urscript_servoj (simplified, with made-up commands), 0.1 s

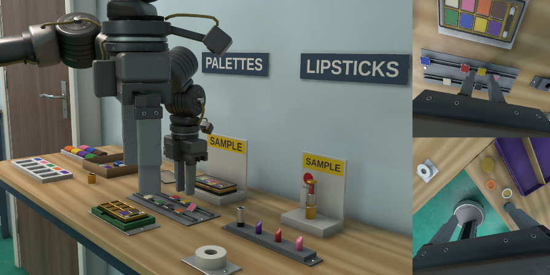R joints 140 38 -128 109 -75 34 153, 479 -323 1083, 0 0 -100, 0 -100 0, 110. L joints 103 10 -125 57 -68 28 -18, 661 204 888, 0 0 -100, 38 -92 0, 28. Torso joints 675. Camera 409 -807 1207, 28 94 -19, 96 -29 0
right: servoj([2.4465, 0.6669, -2.2314, 1.9080, -1.3058, 0.5989, 2.6658])
right: rq_move(0)
left: servoj([1.7931, 0.1687, -2.1836, 0.9990, -1.1919, 0.4912, -0.3199])
left: rq_move(190)
set_torso([0.675])

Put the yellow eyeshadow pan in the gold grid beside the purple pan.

left: servoj([1.7825, 0.1696, -2.1832, 0.9981, -1.1841, 0.4826, -0.3174])
